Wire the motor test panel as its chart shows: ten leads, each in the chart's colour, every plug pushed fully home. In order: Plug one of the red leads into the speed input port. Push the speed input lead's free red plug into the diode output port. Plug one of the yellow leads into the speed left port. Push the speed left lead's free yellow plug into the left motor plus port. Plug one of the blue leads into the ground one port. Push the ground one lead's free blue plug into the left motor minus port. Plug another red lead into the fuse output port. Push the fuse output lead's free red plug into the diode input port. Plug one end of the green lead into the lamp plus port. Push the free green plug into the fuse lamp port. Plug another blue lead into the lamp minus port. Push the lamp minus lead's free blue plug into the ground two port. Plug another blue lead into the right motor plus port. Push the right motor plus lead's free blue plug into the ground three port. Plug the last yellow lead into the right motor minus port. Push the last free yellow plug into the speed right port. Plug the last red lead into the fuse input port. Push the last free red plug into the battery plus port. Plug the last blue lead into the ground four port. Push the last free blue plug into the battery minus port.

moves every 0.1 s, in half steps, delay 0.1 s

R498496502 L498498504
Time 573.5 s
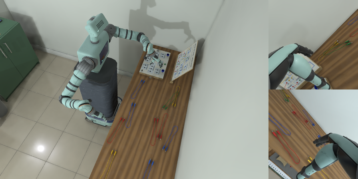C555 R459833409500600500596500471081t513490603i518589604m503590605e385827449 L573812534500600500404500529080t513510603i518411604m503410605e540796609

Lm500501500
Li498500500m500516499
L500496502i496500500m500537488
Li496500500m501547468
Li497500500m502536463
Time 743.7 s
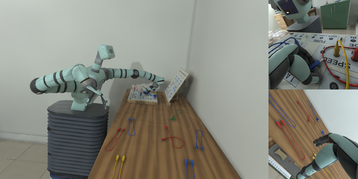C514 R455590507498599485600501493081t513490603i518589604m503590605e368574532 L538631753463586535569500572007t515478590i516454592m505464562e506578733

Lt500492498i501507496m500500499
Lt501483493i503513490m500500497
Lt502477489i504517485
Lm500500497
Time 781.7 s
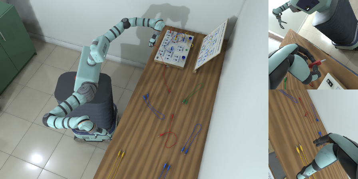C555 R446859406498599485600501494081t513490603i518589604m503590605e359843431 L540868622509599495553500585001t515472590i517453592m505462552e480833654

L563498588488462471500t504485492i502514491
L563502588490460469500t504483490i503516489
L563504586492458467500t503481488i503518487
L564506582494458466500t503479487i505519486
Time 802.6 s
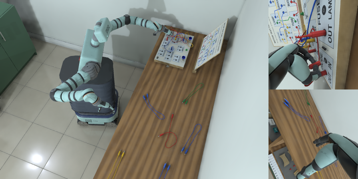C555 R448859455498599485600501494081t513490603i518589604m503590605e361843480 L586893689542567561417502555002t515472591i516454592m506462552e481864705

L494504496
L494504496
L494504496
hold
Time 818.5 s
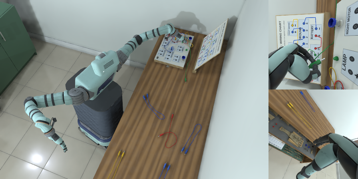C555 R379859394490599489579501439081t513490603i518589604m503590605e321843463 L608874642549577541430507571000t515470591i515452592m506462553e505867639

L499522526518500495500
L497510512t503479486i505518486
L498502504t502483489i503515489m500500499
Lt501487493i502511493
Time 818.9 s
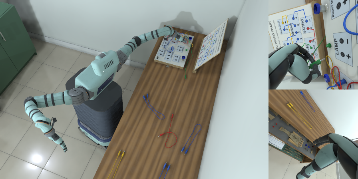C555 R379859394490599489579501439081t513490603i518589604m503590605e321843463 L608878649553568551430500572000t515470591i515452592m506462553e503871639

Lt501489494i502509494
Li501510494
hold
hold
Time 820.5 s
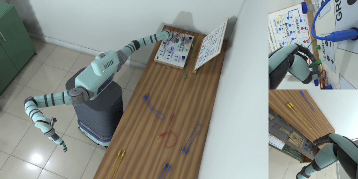C555 R379859394490599489579501439081t513490603i518589604m503590605e321843463 L608891649557567548430508571001t515471591i518452592m506462553e500881637

L508504502
L504506500
L496502496
L488500493
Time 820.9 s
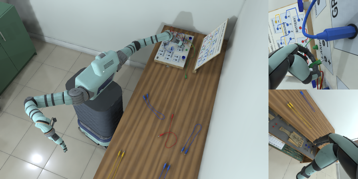C555 R379859394490599489579501439081t513490603i518589604m503590605e321843463 L610893650557567548430508571001t515471590i518452592m506462553e501882636

L486502493t504486493i501512492
L490504495t504484491i501515490
L494502498t505482489i503516488
Lt504480487i504517487
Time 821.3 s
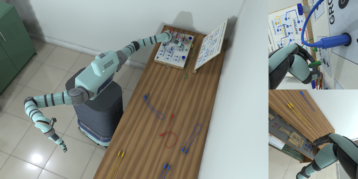C555 R379859394490599489579501439081t513490603i518589604m503590605e321843463 L608893648557566548430508571001t515471590i515452592m506462553e499883636

Lt505478485i505519485
Lt505477484i505520484
hold
L498506502
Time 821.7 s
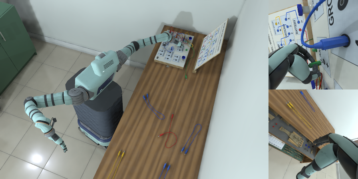C555 R379859394490599489579501439081t513490603i518589604m503590605e321843463 L608894648557566548430508571001t515470590i515452592m506462553e499883636

L500510502
L500514502
L498516502
L498518504
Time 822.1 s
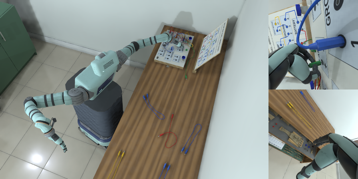C555 R379859394490599489579501439081t513490603i518589604m503590605e321843463 L608895648558566548431509571001t514470590i515451592m506462553e499884636

L500522506
L500522508
L498518508
L500518506t504479485i505521483
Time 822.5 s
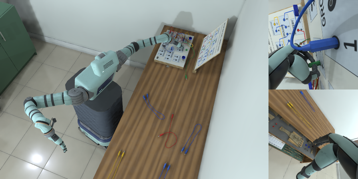C555 R379859394490599489579501439081t513490603i518589604m503590605e321843463 L608896648558566548431509572001t514470590i515451592m506462553e499885636

hold
L500512504
L500508504
L500506504
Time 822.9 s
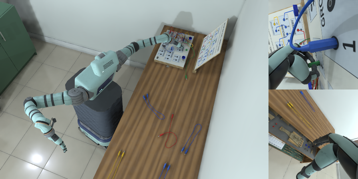C555 R379859394490599489579501439081t513490603i518589604m503590605e321843463 L608897648558566548430509571000t513469590i515451592m506462553e499885636

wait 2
L498504504t503489494i503512493
L498502504t500500499i500501500
Lt500501500i500499500
Lt500502500i500498500
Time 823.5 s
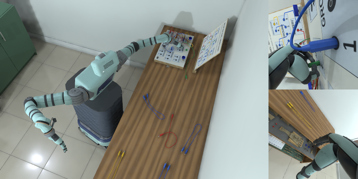C555 R379859394490599489579501439081t513490603i518589604m503590605e321843463 L608897648557566548430508571001t513469590i515451592m506462553e498885636

L498500504t500503500i500498500
L498496502t500503500i500497500
L494482498t500508500i499492499m500501503
L488462493t501507501i499492499m500502506
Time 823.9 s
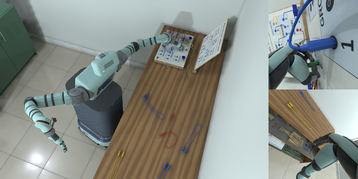C555 R379859394490599489579501439081t513490603i518589604m503590605e321843463 L608897648557567548430508571005t513472589i515447593m506462553e498885636

L481438487i499496499m500502506
L475420481t501502501m500500506
L473412478i500501500
L473410478i500501500m500499503
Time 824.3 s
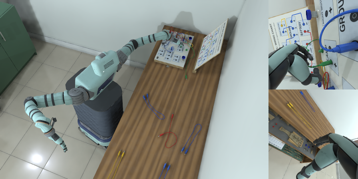C555 R379859394490599489579501439081t513490603i518589604m503590605e321843463 L604885645557566548430508571013t513479590i514441591m506464559e496879640

L475418481
L479428483
L483446487
L488466493
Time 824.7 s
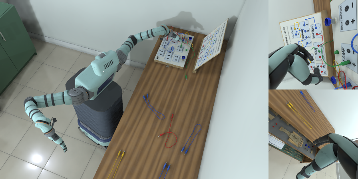C555 R379859394490599489579501439081t513490603i518589604m503590605e321843463 L599867641557567548430508571014t514479591i514442591m506463562e495870643

L494480498
hold
L498498500
hold
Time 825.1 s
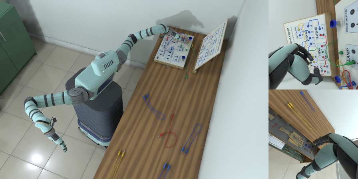C555 R379859394490599489579501439081t513490603i518589604m503590605e321843463 L598863640557567548430508571014t514479591i514442591m506463562e494868644

hold
hold
L500500494496500502500
L512510471482500505500
L526528429457500512500
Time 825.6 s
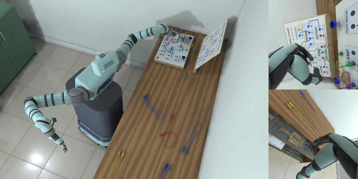C555 R379859394490599489579501439081t513490603i518589604m503590605e321843463 L598863638556569546430510571014t514479591i514442591m506463562e495868643

L536542384433498520500
L536548350412492533500
L531546335401484547500
L523536341399476557500
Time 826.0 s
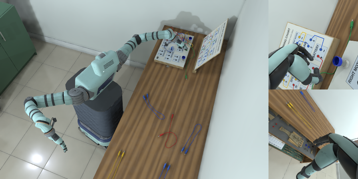C555 R379859394490599489579501439081t513490603i518589604m503590605e321843463 L606875609538592502422530555014t514479591i514442591m506463562e504866640

L516524361406468563500
L514512389418466562500
L512502423435466553500
L509498452454472540500
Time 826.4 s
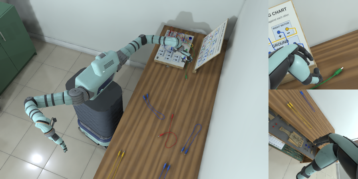C555 R379859394490599489579501439081t513490603i518589604m503590605e321843463 L609880579502584446402513516014t514479591i514442591m506463562e516860633

L505496478475484523500
L500496494
L498496500498498502500
L498496500
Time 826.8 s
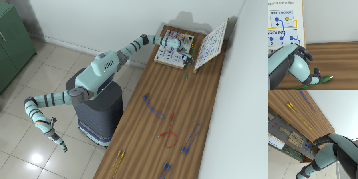C555 R379859394490599489579501439081t513490603i518589604m503590605e321843463 L610879574497574433400500505014t514479591i514442591m506463562e519858630

hold
hold
L498500500
L498516500
L498536502
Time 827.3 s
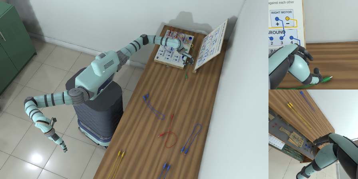C555 R379859394490599489579501439081t513490603i518589604m503590605e321843463 L610880574497574433400499504014t514479591i514442591m506463562e520858630

L498554502498500498500
L498566500
L498556500
L498536502
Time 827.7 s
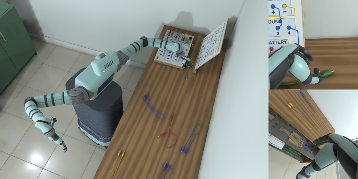C555 R379859394490599489579501439081t513490603i518589604m503590605e321843463 L610892574497574432400500504014t514479591i514442591m506463562e519865630

L498516502
hold
hold
L495512478500494500500t500503500i500498500e504486500
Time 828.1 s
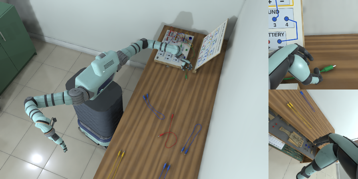C555 R379859394490599489579501439081t513490603i518589604m503590605e321843463 L610897574497574432400500504014t514479591i514442591m506463562e518868629

L492526456500488500500e504482500
L494526456t500502500e510494493
L498522466e511506489
L499518476e507510490
